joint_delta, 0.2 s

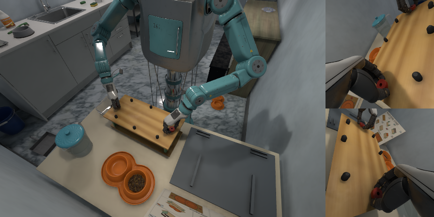R joints 39 39 -66 93 50 -43 0, 442 -130 145, 0 0 -100, 65 76 0, 20, tips 13 27 124, 22 62 125, 4 61 125. L joints 18 46 -42 103 39 -48 8, 424 226 145, 0 1 -100, -85 52 1, 20, tips 16 -28 124, 22 -63 125, 4 -64 125. Torso joints 460. Base. Camera 789 424 787, -54 -37 -76, -53 85 -3

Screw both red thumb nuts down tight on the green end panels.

R411463578562241398807485t505521494i499486495m501492497 L598534411424770537166485t500483495i499511496m500506498 B500500500
